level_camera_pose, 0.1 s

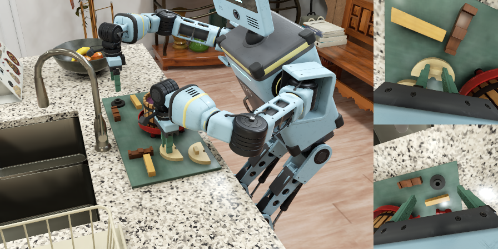R -290 699 1483, 0 100 -1, -31 1 95, 102. L -70 773 1133, 1 100 1, -39 -1 92, 30. Base. Camera 814, 0 52 86, 100 0 0
R427675621500600499469501595102 L483693533501600501461499592030 B500500500

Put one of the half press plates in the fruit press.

L483693533501600501461499592018
